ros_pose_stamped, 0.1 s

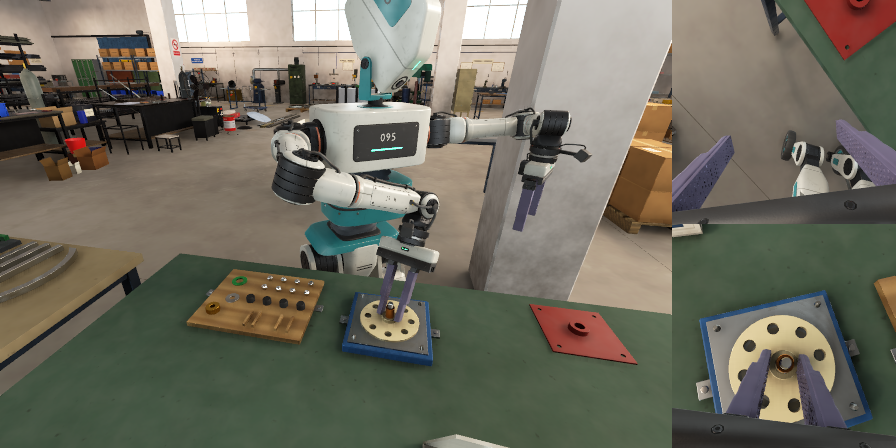R 421 -133 36, 24 -39 -89, -85 -52 0, 33. L 360 340 166, 0 0 -100, 43 -91 0, 128. Base. Camera 901 -481 539, -83 36 -43, 40 92 1
right_pose: {position: {x: 0.4210, y: -0.1327, z: 0.0359}, orientation: {x: 0.848, y: -0.475, z: 0.207, w: 0.116}}
right_gripper: {position: 0.0329}
left_pose: {position: {x: 0.3605, y: 0.3398, z: 0.1665}, orientation: {x: -0.976, y: -0.218, z: 0.000, w: 0.003}}
left_gripper: {position: 0.1280}
base: {forward: 0.0000, left: 0.0000, turn_left: 0.000}

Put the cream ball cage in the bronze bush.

right_pose: {position: {x: 0.4210, y: -0.1328, z: 0.0350}, orientation: {x: 0.848, y: -0.474, z: 0.207, w: 0.116}}
right_gripper: {position: 0.0440}
left_pose: {position: {x: 0.3607, y: 0.3396, z: 0.1665}, orientation: {x: -0.976, y: -0.218, z: 0.000, w: 0.003}}
base: {forward: -0.0003, left: -0.0001, turn_left: 0.000}
